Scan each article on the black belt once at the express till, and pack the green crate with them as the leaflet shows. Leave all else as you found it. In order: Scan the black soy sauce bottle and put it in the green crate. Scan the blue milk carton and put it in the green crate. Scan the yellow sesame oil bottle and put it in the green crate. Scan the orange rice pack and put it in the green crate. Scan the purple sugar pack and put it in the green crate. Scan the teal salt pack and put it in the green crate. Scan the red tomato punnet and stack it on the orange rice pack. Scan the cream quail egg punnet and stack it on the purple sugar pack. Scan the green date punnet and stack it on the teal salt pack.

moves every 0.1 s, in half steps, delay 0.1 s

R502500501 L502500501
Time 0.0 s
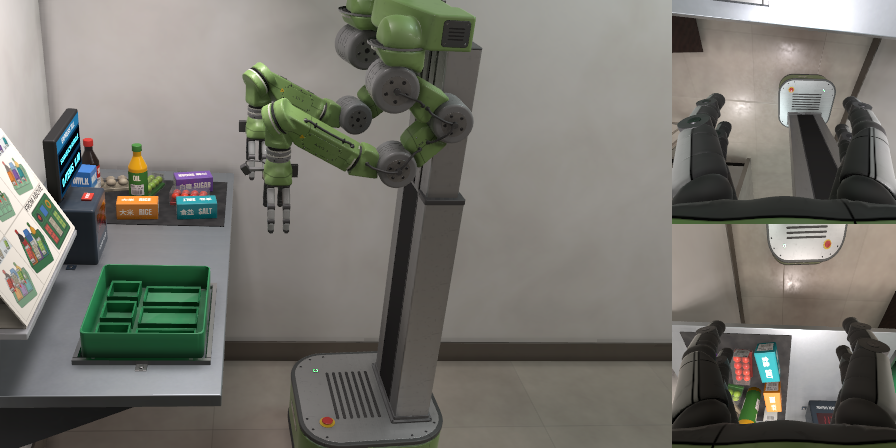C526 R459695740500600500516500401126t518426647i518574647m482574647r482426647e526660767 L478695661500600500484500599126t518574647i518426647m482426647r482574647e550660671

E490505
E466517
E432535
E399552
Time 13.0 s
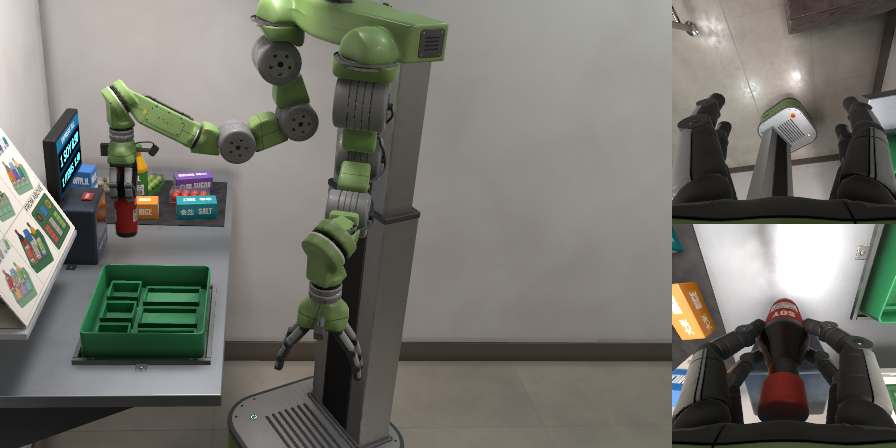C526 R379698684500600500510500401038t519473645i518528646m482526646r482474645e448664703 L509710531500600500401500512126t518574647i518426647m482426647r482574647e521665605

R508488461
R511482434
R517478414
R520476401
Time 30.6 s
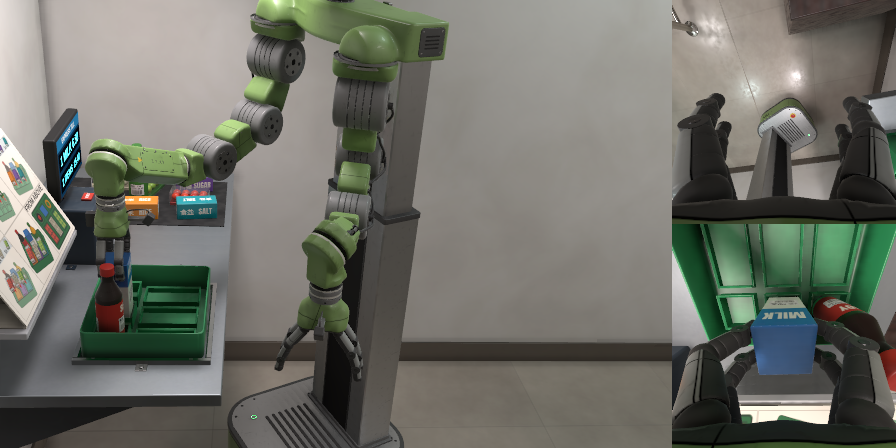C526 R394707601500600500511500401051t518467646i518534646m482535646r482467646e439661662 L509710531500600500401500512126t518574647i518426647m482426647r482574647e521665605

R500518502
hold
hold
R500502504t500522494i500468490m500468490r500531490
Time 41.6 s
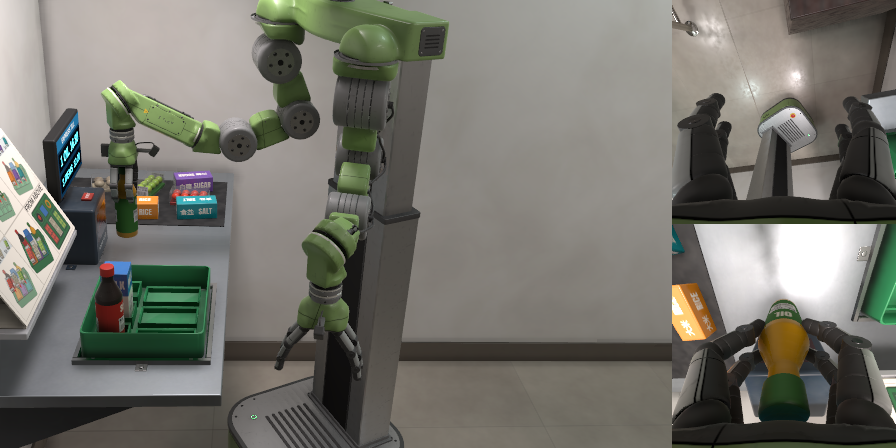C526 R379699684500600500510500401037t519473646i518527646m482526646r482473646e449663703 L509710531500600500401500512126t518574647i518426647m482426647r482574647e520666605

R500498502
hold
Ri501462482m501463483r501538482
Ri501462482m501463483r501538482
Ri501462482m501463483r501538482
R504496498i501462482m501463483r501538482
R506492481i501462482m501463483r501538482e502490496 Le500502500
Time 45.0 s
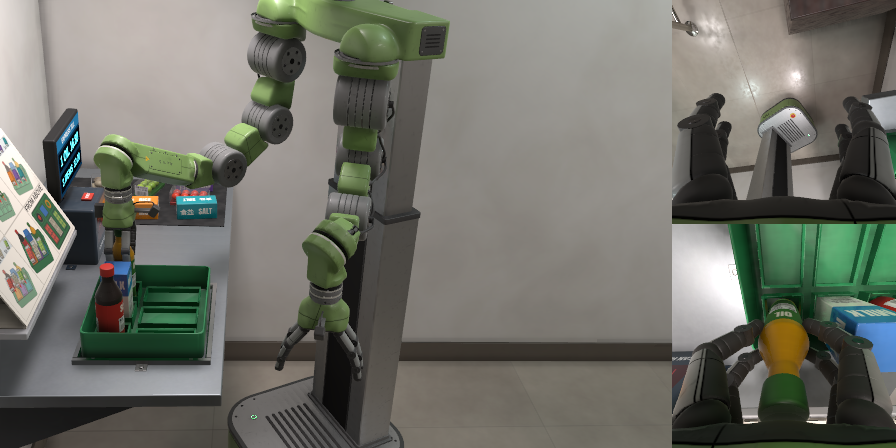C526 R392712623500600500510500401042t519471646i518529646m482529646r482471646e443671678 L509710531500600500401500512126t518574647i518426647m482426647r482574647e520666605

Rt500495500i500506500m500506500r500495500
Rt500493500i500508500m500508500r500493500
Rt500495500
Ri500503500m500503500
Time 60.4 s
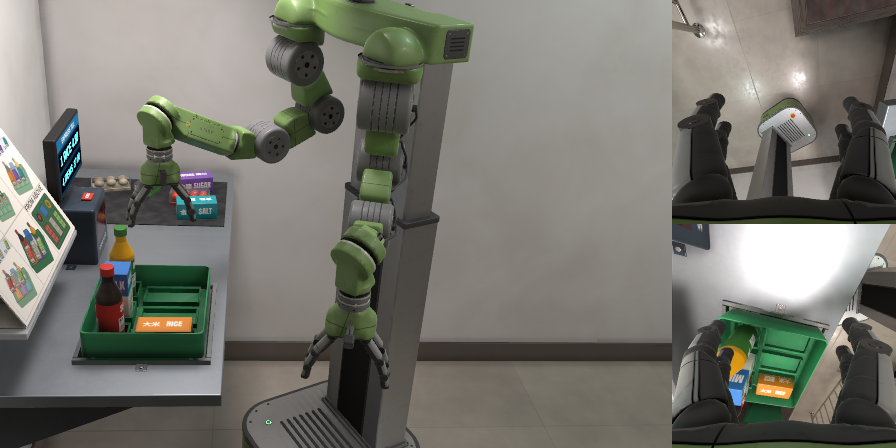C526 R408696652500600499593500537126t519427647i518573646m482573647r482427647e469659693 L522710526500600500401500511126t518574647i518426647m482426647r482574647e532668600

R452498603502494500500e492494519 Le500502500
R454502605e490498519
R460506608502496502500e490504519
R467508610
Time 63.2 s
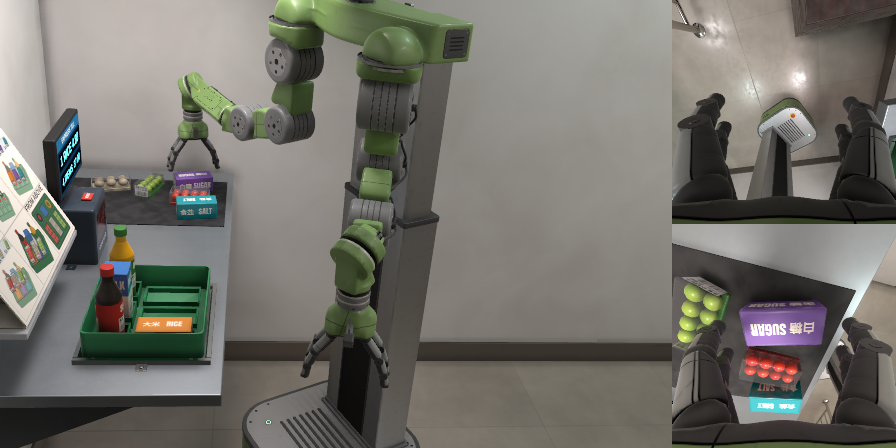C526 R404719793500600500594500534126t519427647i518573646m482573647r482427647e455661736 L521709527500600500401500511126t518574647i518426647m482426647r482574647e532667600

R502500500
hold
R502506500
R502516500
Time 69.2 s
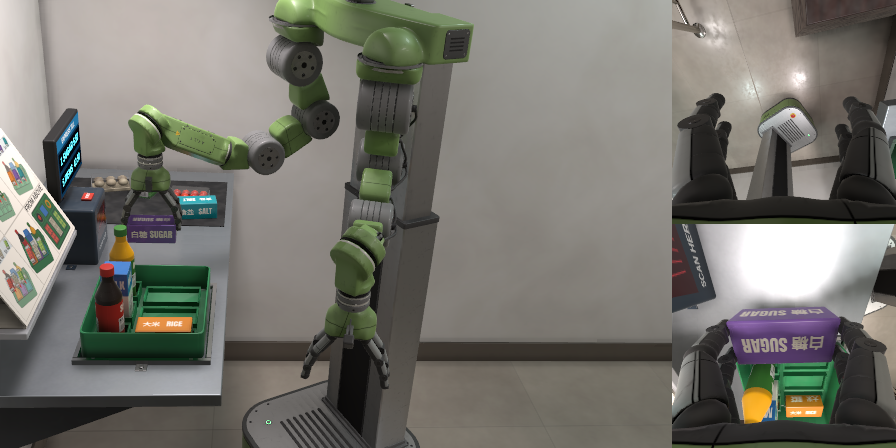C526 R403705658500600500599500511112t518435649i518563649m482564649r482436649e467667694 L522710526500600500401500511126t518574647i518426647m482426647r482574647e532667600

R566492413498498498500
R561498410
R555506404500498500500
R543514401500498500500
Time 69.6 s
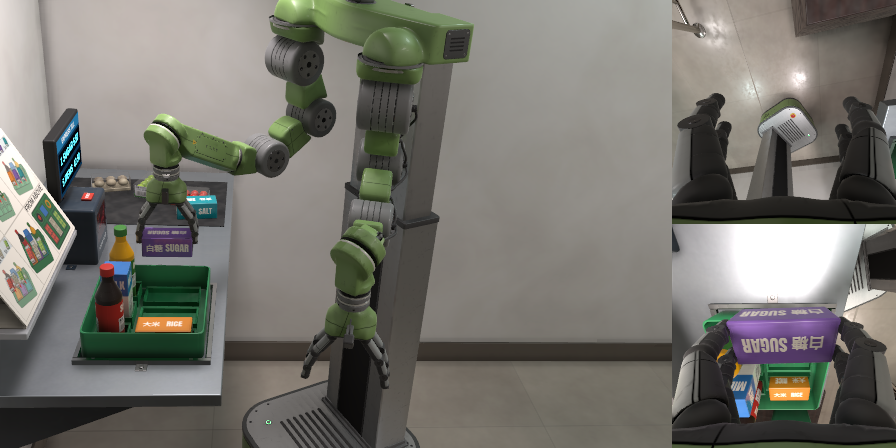C526 R417704638500600500599500512112t518435649i518563649m482564649r482436649e468667689 L522710526500600500401500511126t518574647i518426647m482426647r482574647e532667600

R528522399
R514534400498502498500
R503542403496504498500
R497552424496504500500
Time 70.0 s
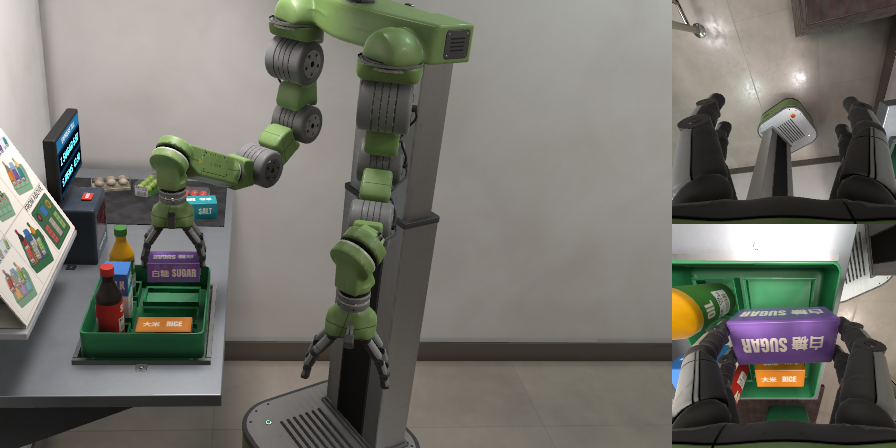C526 R423709617500600502599500512112t518435649i518563649m482564649r482436649e465670676 L522710526500600500401500511126t518574647i518426647m482426647r482574647e532667600

R495558450
R496556478496502500500
R497548494
R498540504
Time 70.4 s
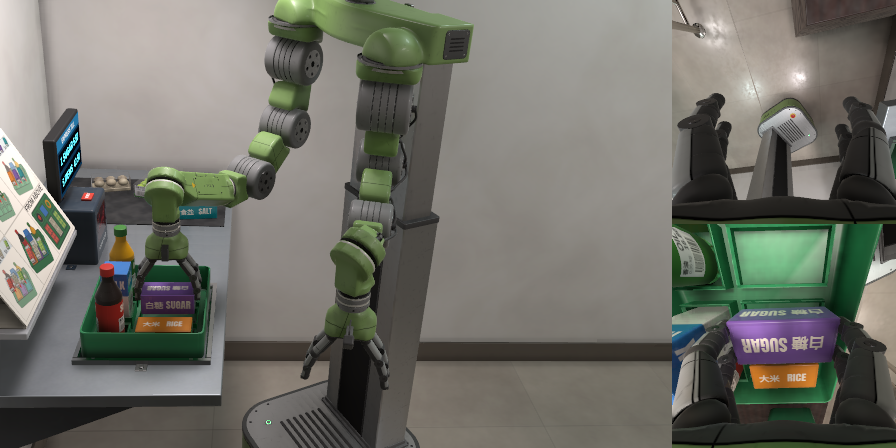C526 R423721604501600501599499510112t518435649i518563649m482564649r482436649e462674669 L521710526500600500401500511126t518574647i518426647m482426647r482574647e532667600

R498534504
R498520502
R500506502
hold
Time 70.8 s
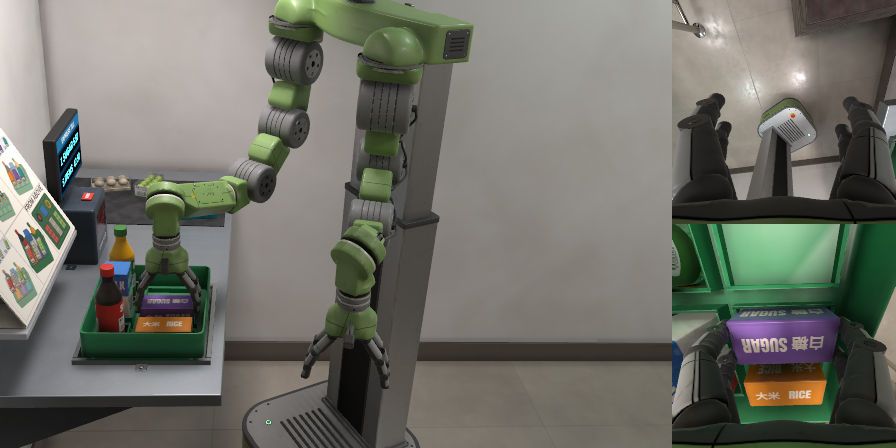C526 R422729604500600500599500510112t518435649i518563649m482564649r482436649e462677669 L522710526500600500401500511126t518574647i518426647m482426647r482574647e532667600

hold
R500500504500500500500t500519503i499464502m499464502r499534503
Rt500507501i500488502m500488502r500511502
Rt500499500i500501500m500501500r500499500
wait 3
R500496504r500502501
R500480504t500502501i500498501m500498501
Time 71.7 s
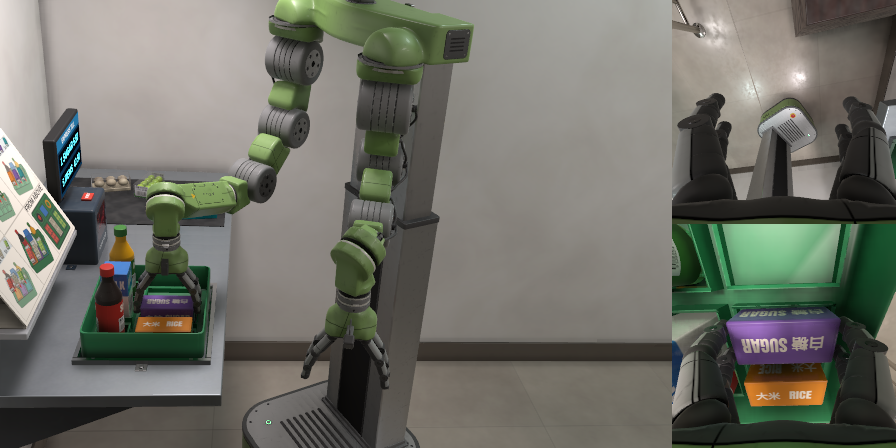C526 R422729604500600500599500510117t518433649i518566649m482566649r482433649e462677669 L522710526500600500401500511126t518574647i518426647m482426647r482574647e532667600

R501460508r500503501
R503440528500498500500t500502501i500497501m500497501
R507432554500494500500t500498498i500503499m500504499r500495498
R505434576500492500500t500500499i500499500m500499500r500499500
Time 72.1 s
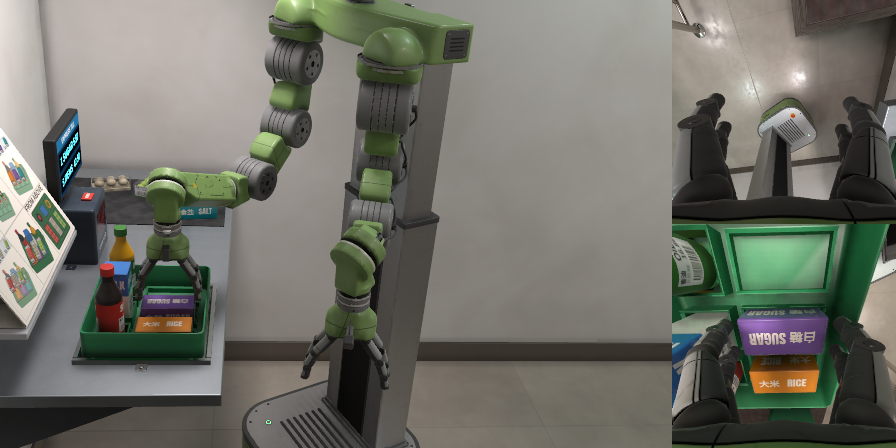C526 R423720608500600500599500511114t518434650i518564649m482565649r482436650e463676671 L522710526500600500401500511126t518574647i518426647m482426647r482574647e532667600

R501438590500490500500t500502500i500496501m500496501r500503501
R490444597502490500500t500501500i500498500m500497500r500503500
R478452599504490498500t500496499i500505499m500504499r500497499
R463460598504492498500t500492498i500510497m500510497r500491497
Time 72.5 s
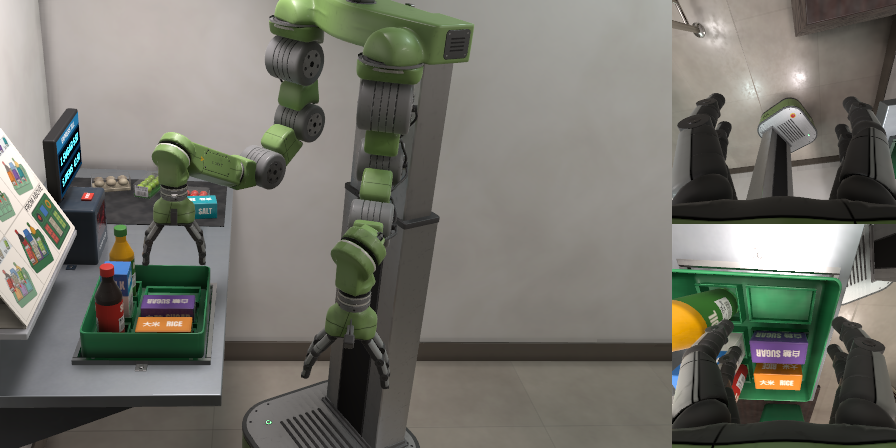C526 R422707627499600499598501518112t518435649i518563649m482563650r482436650e467673682 L522710526500600500401500511126t518574647i518426647m482426647r482574647e532667600

R453468599502494500500i500510497r500491497
R447476598502496500500t500496499m500506498
R441482596
R439488596502498500500i500501500
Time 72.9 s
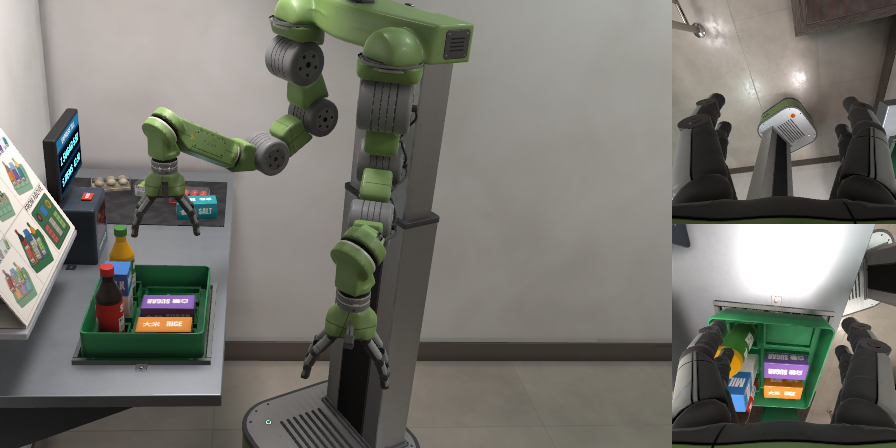C526 R412701646500600499598500522126t518427647i518573647m482573647r482427647e469666691 L522710526500600500401500511126t518574647i518426647m482426647r482574647e532667600

R439494598
R444498602
R448502604
R454506605
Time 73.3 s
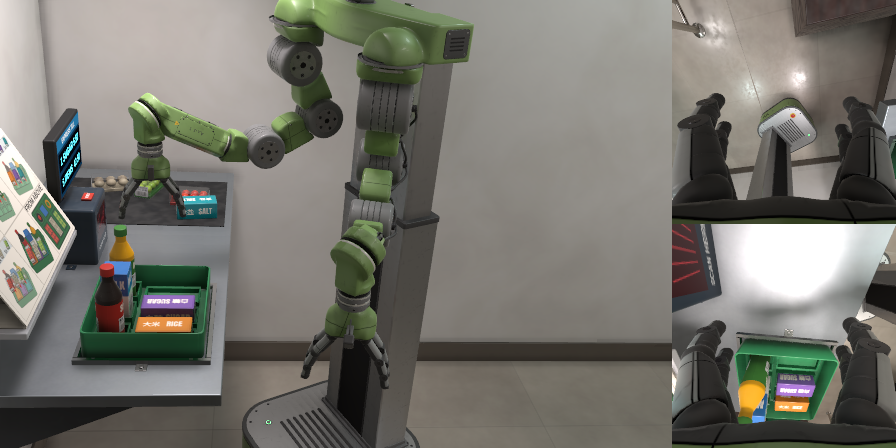C526 R400700667501600499597500523126t518427647i518574647m482573647r482427646e466663696 L522710526500600500401500511126t518574647i518426647m482426647r482574647e532667600

R462510608
R473514611502502502500
R479514611
R485516612
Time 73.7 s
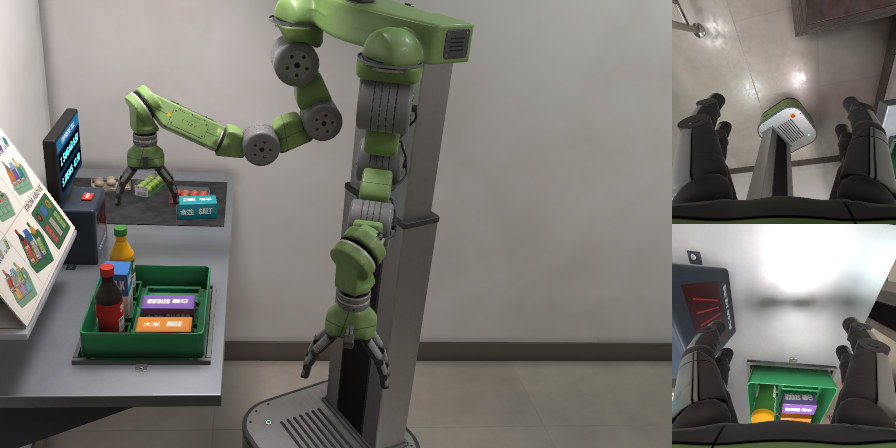C526 R392702689500600499598500522126t518427647i518574647m482573647r482427646e464663700 L521710526500600500401500511126t518574647i518426647m482426647r482574647e532667600

R491518611502502500500
R499522613
R505522612
R517524609
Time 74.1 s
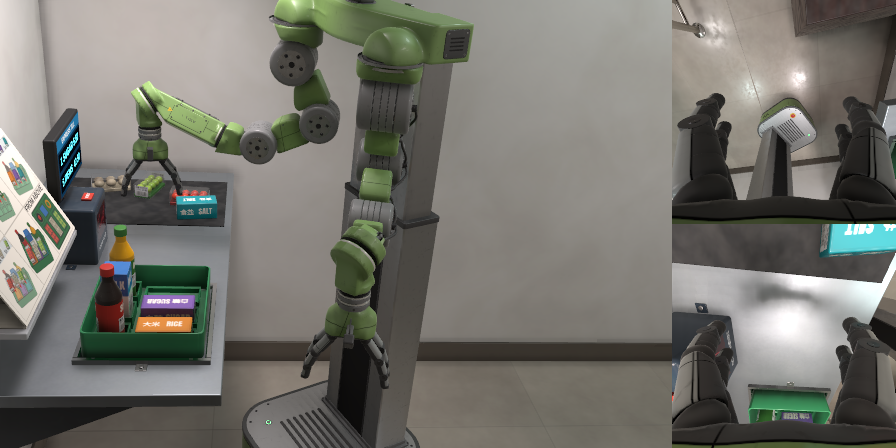C526 R391706712501600499598500521126t518427647i518574647m482573647r482427646e464664705 L521710526500600500401500511126t518574647i518426647m482426647r482574647e532667600

R531526608
R548530598
R563532586502498502500
R576534573
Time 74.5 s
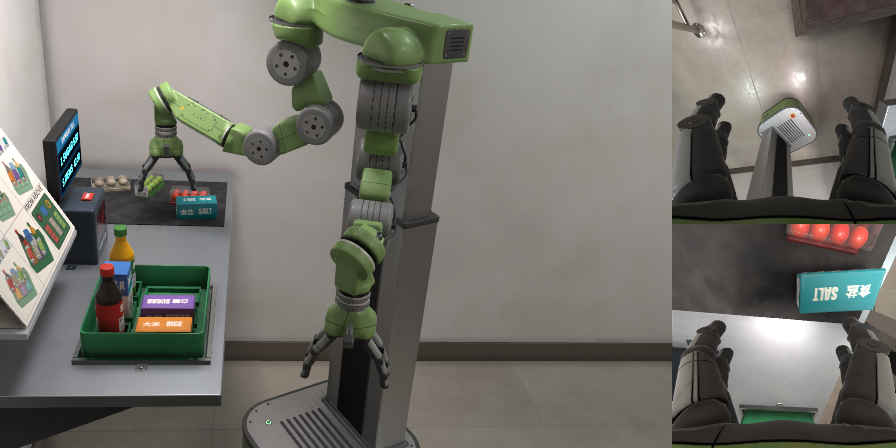C526 R398712734500600499598500521126t518427647i518574647m482573647r482427646e467666709 L521710526500600500401500511126t518574647i518426647m482426647r482574647e532667600

R580532560502498500500
R567526544502498498500
R549518529502498498500
R526510516
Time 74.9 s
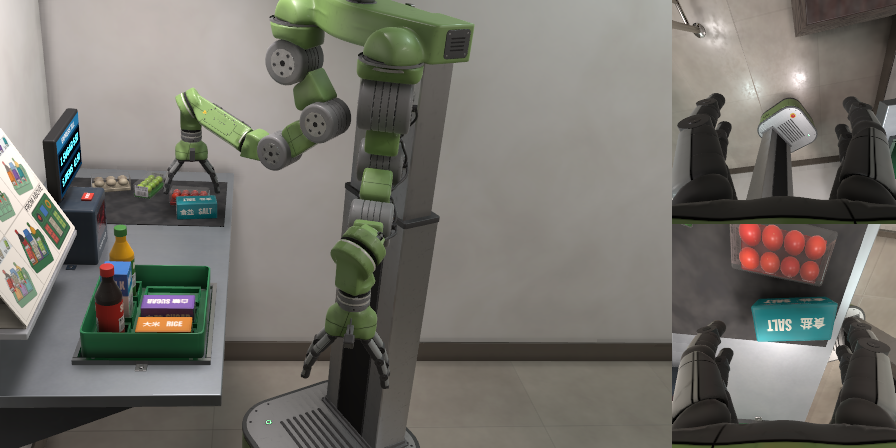C526 R412718745500600499597500523126t518427647i518574647m482573647r482427646e477669708 L522710526500600500401500511126t518574647i518426647m482426647r482574647e532667600

Re511464493
hold
Re506468495
hold
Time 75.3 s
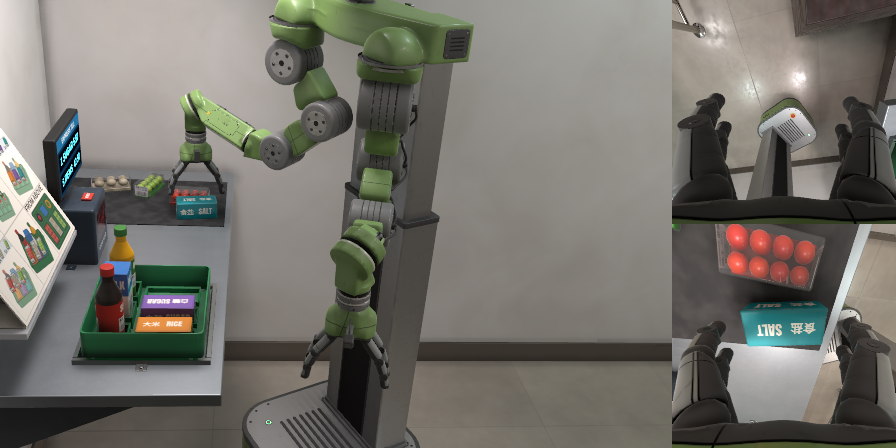C526 R414719746500600500597500523126t518427647i518574647m482573647r482427646e479668707 L521710526500600500401500511126t518574647i518426647m482426647r482574647e532667600

hold
R502510500
R502524500
R502534500
R502538500t500502500i500497500m500498500r500502500
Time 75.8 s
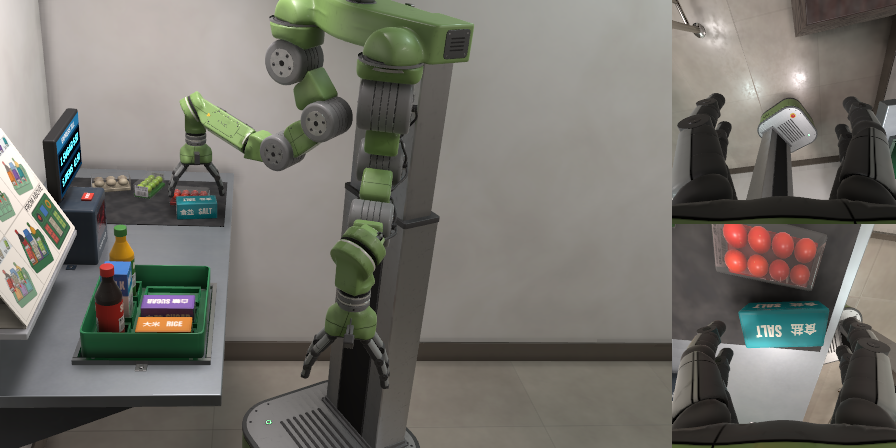C526 R415721746500600500597500523126t518427647i518574647m482573647r482427646e479669706 L522710526500600500401500511126t518574647i518426647m482426647r482574647e532667600

R500534502t500504501i500494502m500494502r500507502
R502526502t500502500i500498500m500498500r500502500
R502514502t500504501i500494502m500494502r500506502
Rt500509502i500487503m500487503r500513503
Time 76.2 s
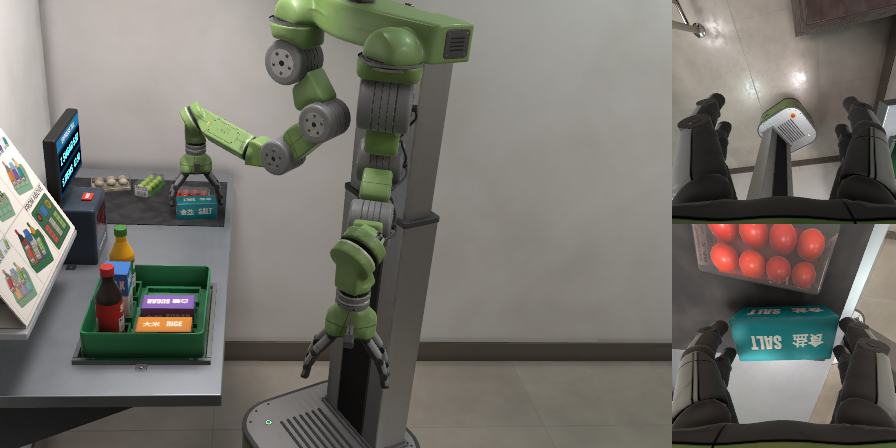C526 R415728746501600500597499523124t518430647i518570648m482570648r482431647e480672706 L521710526500600500401500511126t518574647i518426647m482426647r482574647e532667600

Rt500499499i500502499m500502499r500498499
Rt500499499r500496498
Rt500507501i500488502m500488502r500513502
R500500500t500523503i500466503m500466503r500535503
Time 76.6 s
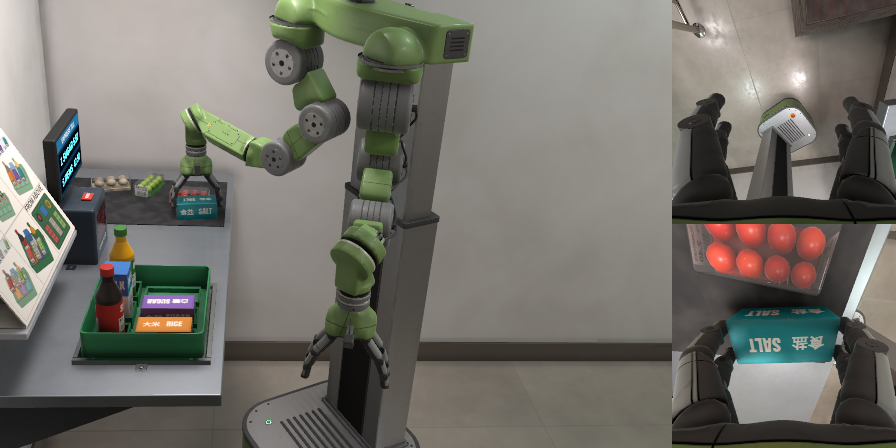C526 R415729746500600500597500523121t518432647i518568648m482568648r482432647e480672706 L522710526500600500401500511126t518574647i518426647m482426647r482574647e532667600

Rt500534502i500449500m500449500r500551500
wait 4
R502502500
hold
hold
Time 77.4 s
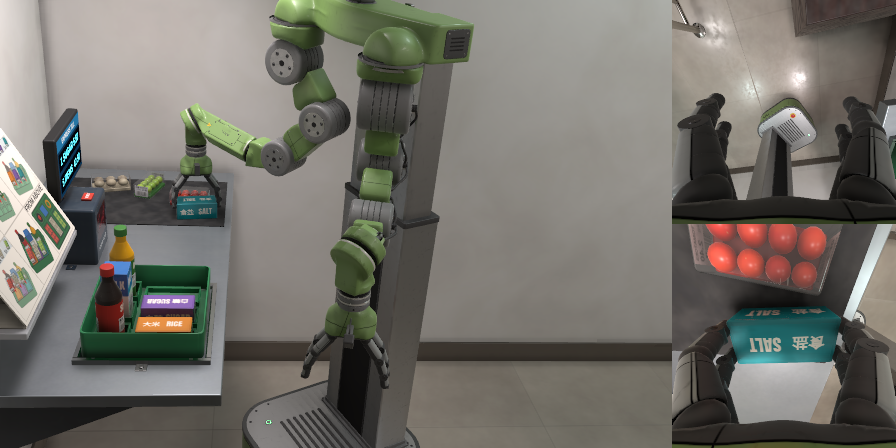C526 R414729746500600500597500523111t519436648i518564648m482564648r482437648e480672706 L522710526500600500401500511126t518574647i518426647m482426647r482574647e532667600

R500484498
R491464495
R466448483500502502500
R445442467500504500500
R427448453500506500500
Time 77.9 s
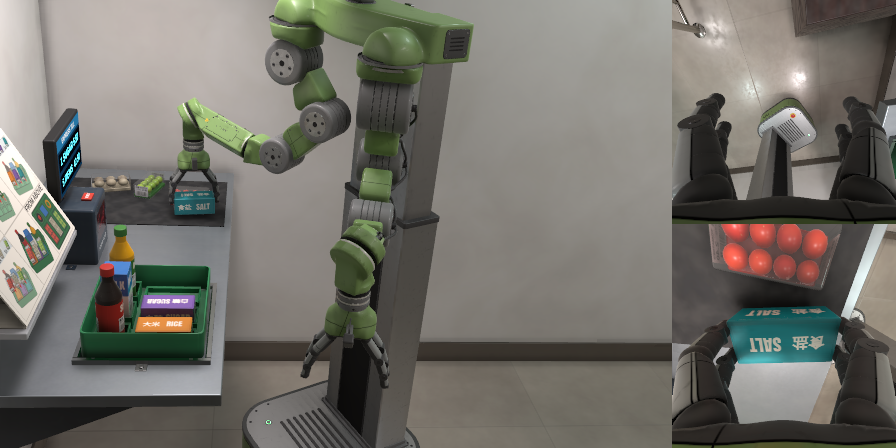C526 R412723744500600500597500523111t519436648i518564648m482564648r482437648e478671707 L521710526500600500401500511126t518574647i518426647m482426647r482574647e532667600

R422458441500506500500
R428468427498506500500
R441472413498506502500
R460478401498506502500
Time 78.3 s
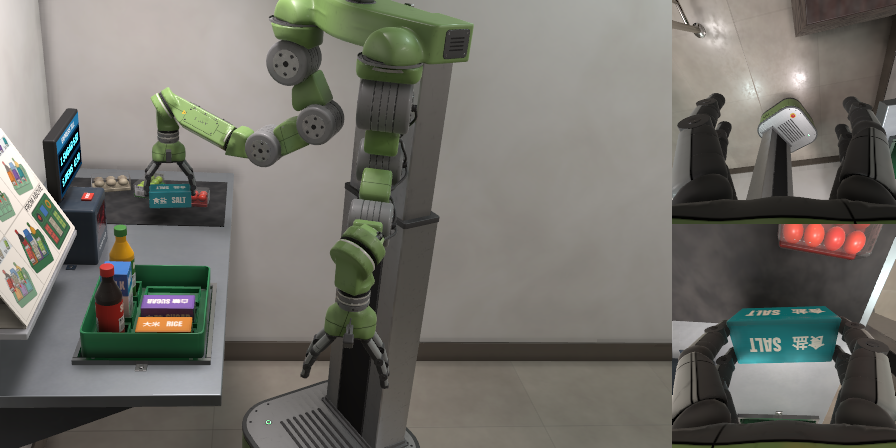C526 R396715732501600500598499519111t519436648i518564648m482564648r482437648e467667709 L521710526500600500401500511126t518574647i518426647m482426647r482574647e532667600

R478482396500506502500
R489486393498506502500
R495488392498506500500
R497490392498506500500
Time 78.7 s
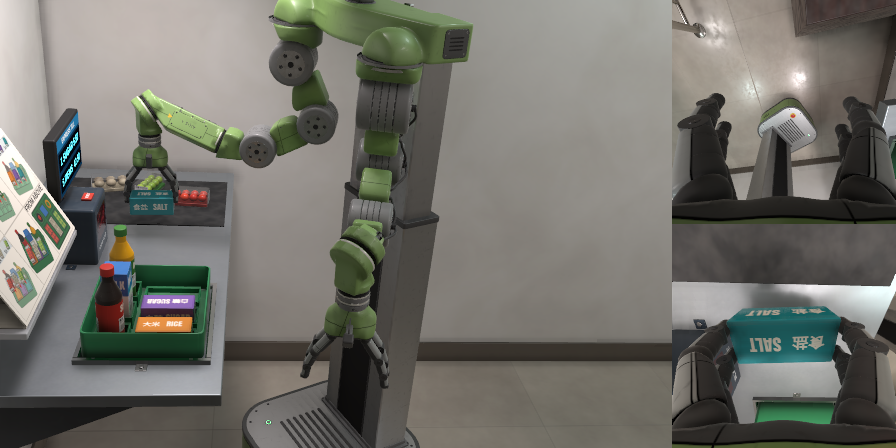C526 R389712710500600501599500514111t519436648i518564648m482564648r482437648e464667705 L521710526500600500401500511126t518574647i518426647m482426647r482574647e532667600

R500490400
R502494419498504500500
R502494443
R503494472
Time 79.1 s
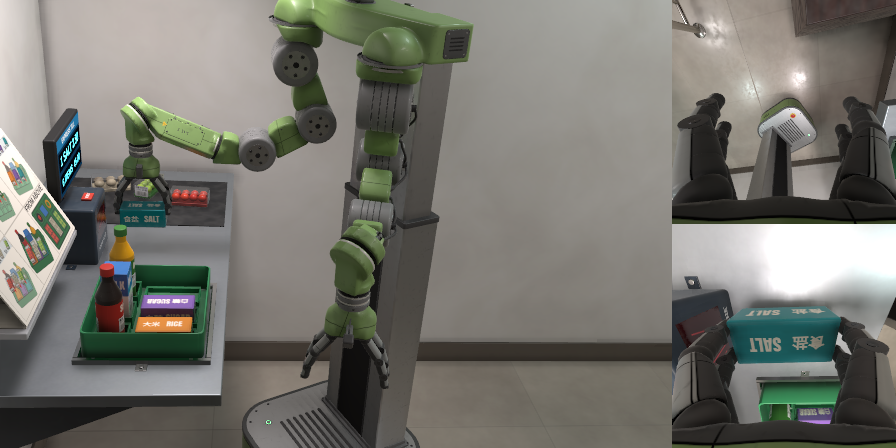C526 R389710689500600501599500511111t519436648i518564648m482564648r482437648e462668700 L521710526500600500401500511126t518574647i518426647m482426647r482574647e532667600

hold
hold
hold
hold
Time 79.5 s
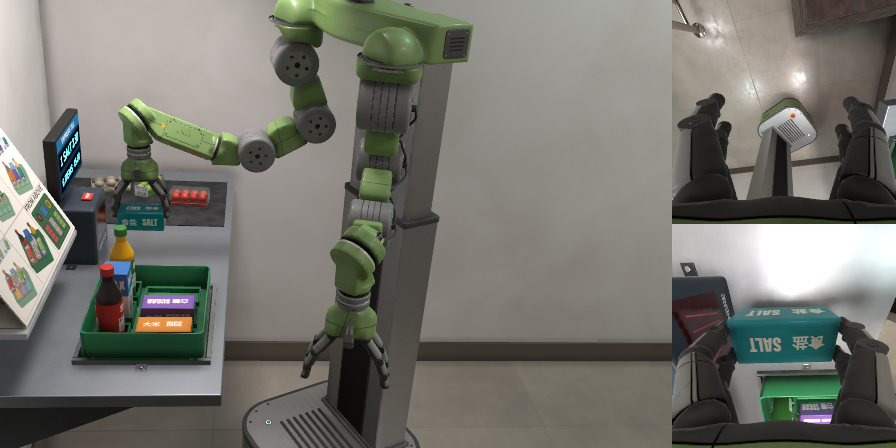C526 R389710685500600500599500510111t519436648i518564648m482564648r482437648e462668700 L521710526500600500401500511126t518574647i518426647m482426647r482574647e532667600

hold
R509494485
R517490464
R528484439
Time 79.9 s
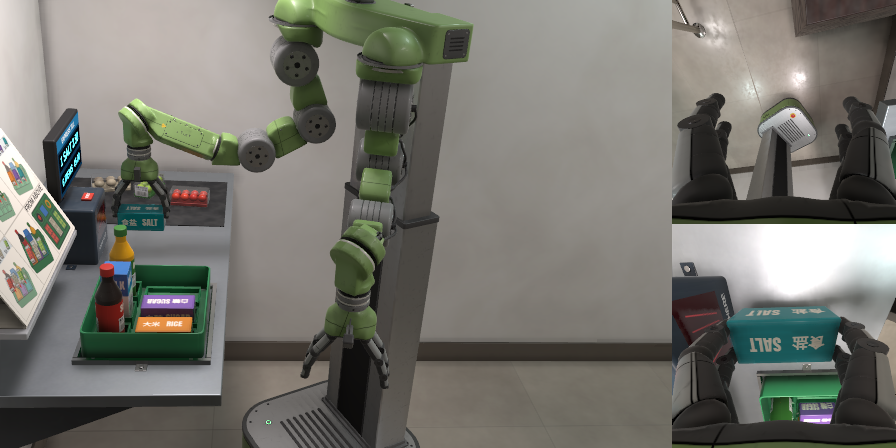C526 R389710684500600500599500510111t519436648i518564648m482564648r482437648e462668699 L521710526500600500401500511126t518574647i518426647m482426647r482574647e532667600

R539480422
R547478411500498500500e518484482 Le500502500
R551480411500496500500
R557482410
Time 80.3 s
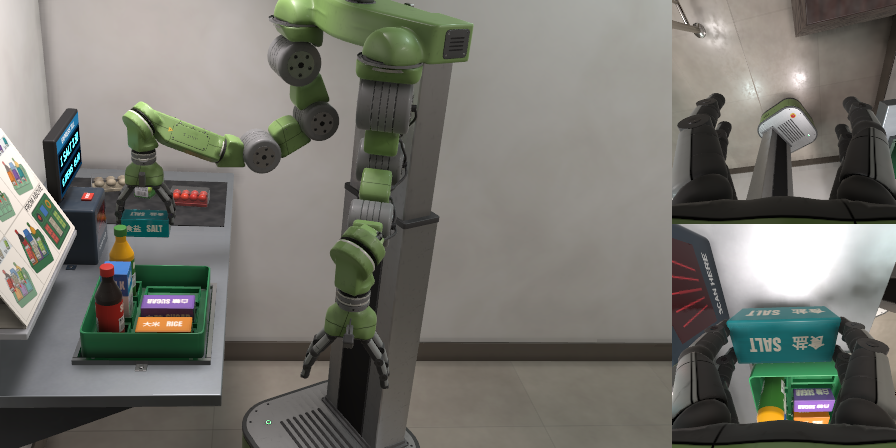C526 R397707669500600501599500510111t519436648i518564648m482564648r482437648e465666696 L521710526500600500401500511126t518574647i518426647m482426647r482574647e532667600

R562486414
R562490418498498500500
R564494417
R560504416498500498500
